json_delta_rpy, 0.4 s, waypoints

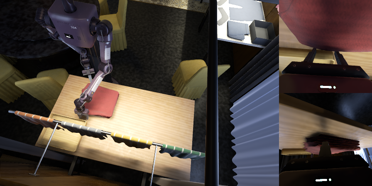R 203 40 857, 66 35 -67, -47 88 0, 0. L 569 97 844, 24 0 -97, 0 100 0, 63. Base. Camera 929 626 2265, -45 -6 -89, -21 98 4

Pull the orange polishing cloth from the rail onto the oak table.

{"right": {"position": {"x": 12.6, "y": 0.1, "z": 0.2}}, "left": {"position": {"x": -14.8, "y": 0.2, "z": 0.0}, "rotation": {"roll": 0.0, "pitch": 0.0, "yaw": 0.1}}, "base": {"forward": -0.1, "left": 0.1, "turn_left": 0.0}}
